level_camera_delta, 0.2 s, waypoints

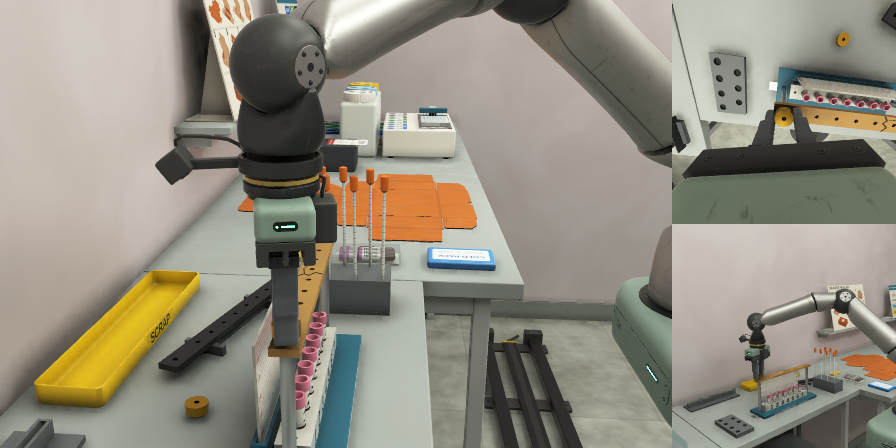R -46 265 559, 0 100 0, -12 0 99, 26. Camera 442, 0 30 95, 100 0 0

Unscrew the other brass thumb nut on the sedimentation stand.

R500501499500500500510
